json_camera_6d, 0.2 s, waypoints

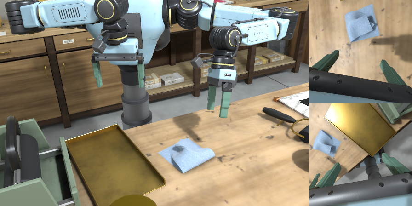R -97 -57 850, 5 88 47, -99 -2 14, 110. L 185 19 894, -9 98 15, -11 -16 98, 110. Camera 560, -5 -88 -47
{"right": {"position": [-0.097, -0.057, 0.850], "rotation": [-0.135, 0.476, -0.869, -0.990, -0.023, 0.142], "gripper": 0.110}, "left": {"position": [0.185, 0.019, 0.894], "rotation": [-0.989, -0.073, -0.125, -0.113, -0.157, 0.981], "gripper": 0.110}}

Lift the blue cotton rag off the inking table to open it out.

{"right": {"position": [-0.097, -0.058, 0.849], "rotation": [-0.135, 0.475, -0.869, -0.990, -0.022, 0.142], "gripper": 0.110}, "left": {"position": [0.143, 0.034, 0.895], "rotation": [-0.964, -0.180, 0.197, 0.208, -0.039, 0.977], "gripper": 0.110}}
